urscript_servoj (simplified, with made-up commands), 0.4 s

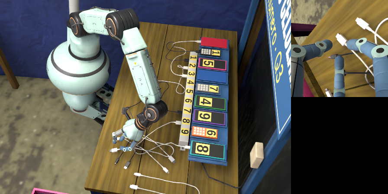R joints 66 49 82 -27 64 -49, 61 -535 61, -60 2 -80, 80 -2 -60, 29, tips 0 -22 146, 20 11 146, -20 11 147. Torso joints 243. Base. Camera 81 -1226 1232, 8 61 -78, 99 -15 -1
servoj([1.1457, 0.8576, 1.4367, -0.4735, 1.1223, -0.8569])
rq_move(203)
set_thumb([0.000, -0.022, 0.146])
set_index([0.020, 0.011, 0.146])
set_middle([-0.020, 0.011, 0.147])
set_torso([0.243])
set_base([0.000, 0.000, 0.0000])

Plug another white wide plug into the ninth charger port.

servoj([1.1490, 0.8640, 1.4357, -0.4719, 1.1204, -0.8515])
rq_move(202)
set_index([0.020, 0.012, 0.146])
